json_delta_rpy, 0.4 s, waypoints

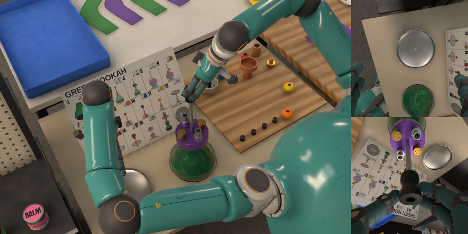R 414 145 379, 39 26 -88, -54 84 1, 24, tips 0 -20 146, 12 21 147, -12 20 146. L 453 404 274, 1 0 -100, 93 -36 1, 126, tips 0 75 145, 12 -74 147, -12 -74 147. Base. Camera -228 661 1231, 53 -37 -76, -63 -78 -5

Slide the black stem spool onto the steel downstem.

{"right": {"position": {"x": 0.1, "y": -0.1, "z": -96.3}, "grip": 0.07, "thumb": {"thumb_x": 0.0, "thumb_y": 13.2, "thumb_z": -4.4}, "index": {"index_x": 0.0, "index_y": -11.2, "index_z": -3.5}, "middle": {"middle_x": 0.0, "middle_y": -10.7, "middle_z": -3.5}}, "base": {"forward": 0.0, "left": 0.1, "turn_left": 0.0}}
